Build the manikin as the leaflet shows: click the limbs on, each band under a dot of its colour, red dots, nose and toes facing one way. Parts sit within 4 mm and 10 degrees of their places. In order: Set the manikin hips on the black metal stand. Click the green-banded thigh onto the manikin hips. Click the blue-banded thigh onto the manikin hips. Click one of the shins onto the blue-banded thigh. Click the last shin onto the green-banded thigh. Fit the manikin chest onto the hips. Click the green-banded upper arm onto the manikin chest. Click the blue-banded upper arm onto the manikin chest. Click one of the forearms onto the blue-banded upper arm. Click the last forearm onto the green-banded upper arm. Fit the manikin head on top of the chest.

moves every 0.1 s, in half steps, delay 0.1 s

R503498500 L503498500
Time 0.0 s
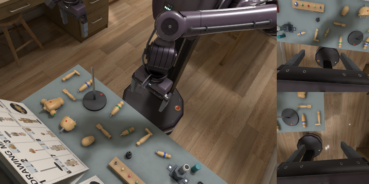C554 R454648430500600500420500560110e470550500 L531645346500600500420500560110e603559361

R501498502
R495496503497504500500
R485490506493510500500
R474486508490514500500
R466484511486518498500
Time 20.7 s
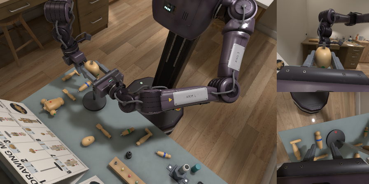C554 R464685398526596487569472433044e451602478 L476647380426500568568500574047e602638360

R504528502508492511500e505496462
R508526501e502510479
R506516501e501508487
hold
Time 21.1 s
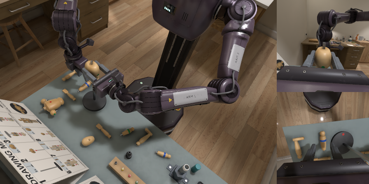C554 R465691398520598494575481436044e452602474 L476647380426500568568500574047e602639360

hold
hold
hold
R509518499500500503500
R513536498
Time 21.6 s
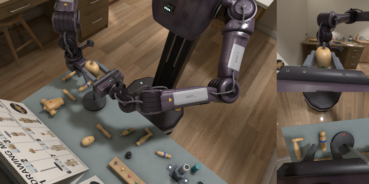C554 R465693398519598493575481436044e452603474 L476647380426500568568500574047e602639360

R513542498
R510538498
R509530499
R504520499500500500460
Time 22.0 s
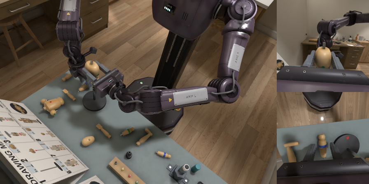C554 R467702397519598493575481436044e453607471 L476647380426500568568500574047e602639360

R504510502500500500460
R506502501498500501460
R503498500
R503498500500500500464
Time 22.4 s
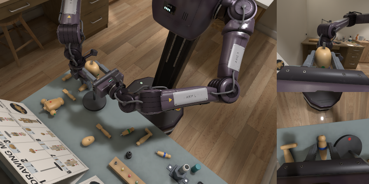C554 R467704397518598493575481436025e453608471 L476647380426500568568500574047e602639360

hold
R503492500
R503472500
R503452500499504498500
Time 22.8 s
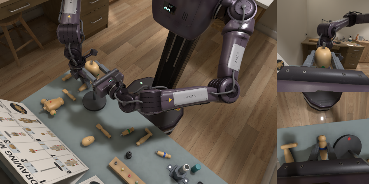C554 R467701397519598493575481436024e453607472 L476647380426500568568500574047e602639360

R510450500500518486500
R519456499499530471500
R522466497498538462500
R521472495497544461500
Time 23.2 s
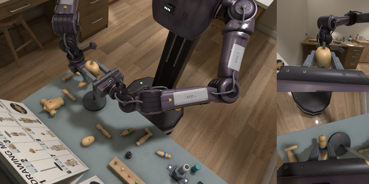C554 R470692396535593487555468423024e451606477 L476647380426500568568500574047e602639360

R520474493496544459500
R520474493497542458500
R517476493497542458500
R513476491497542458500
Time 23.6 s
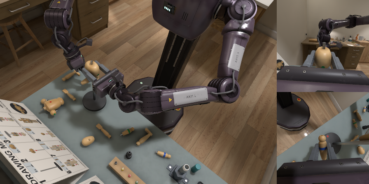C554 R474686395555578470514456411024e451612488 L476647380426500568568500574047e602639360

R510474493498538455500
R507472493498538452500
R503470491498536452500
R500468490499532450500
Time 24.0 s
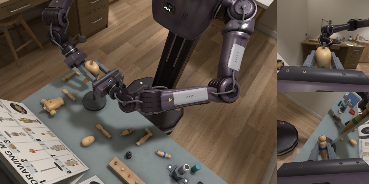C554 R475680392567555451472458414024e452618497 L476647380426500568568500574047e602639359

R495464489499526447500
R491462487499522447500
R490460485499518447500
R491458484499514447500
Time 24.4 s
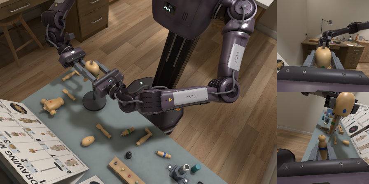C554 R472672389575526439443477421024e455624500 L476647380426500568568500574047e602639360

R495462482500512451500
R500468478502510457500
R513476474501508470500
R527486472500506483500e509522489
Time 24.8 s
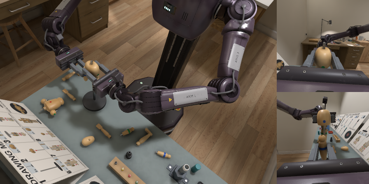C554 R472666384574502433433498426024e458633499 L476647380426500568568500574047e602639360

R531494474e504512485
R527496479e503510481
R516498489e501508484
hold
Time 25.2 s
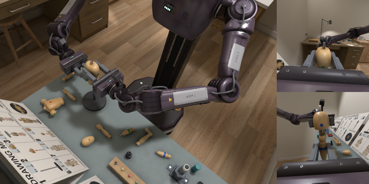C554 R477665380573500432432500427024e459635497 L476647380426500568568500574047e602638360

hold
hold
R501492502502500503500
R498488501505500507500
R498488501
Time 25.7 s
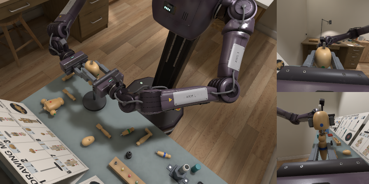C554 R476664380573502432432499427024e458634498 L476647380426500568568500574047e602639360

R503490500
R504488499
R504488499499500498500
R504488499 L504500502
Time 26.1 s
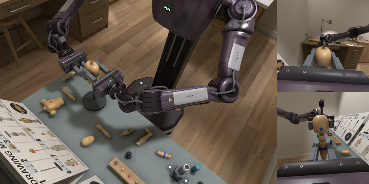C554 R476662379573503432432499427024e458633498 L476647380426500568568500574047e602639360

R504486499496500498500 L504504502
R503486500 L504508502
R504484502 L504512502500500500500
R503482500 L504516502
